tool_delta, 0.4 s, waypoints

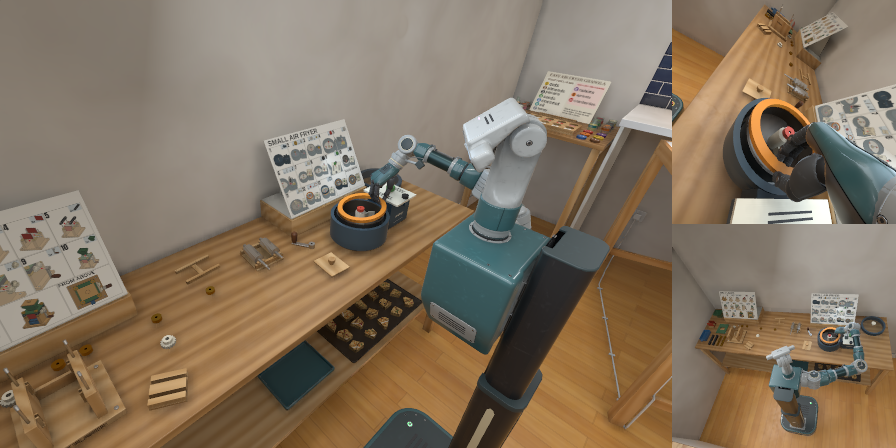R 203 664 1175, 1 100 2, -91 2 -42, 10, tips 14 33 124, 23 59 125, 6 59 125, -10 43 56, -22 42 51. Base. Camera 815, 3 55 83, 100 -5 0

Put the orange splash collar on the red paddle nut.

R500507503500500500490t503525491i498485494m499486492r500500500l501499501 B500500500
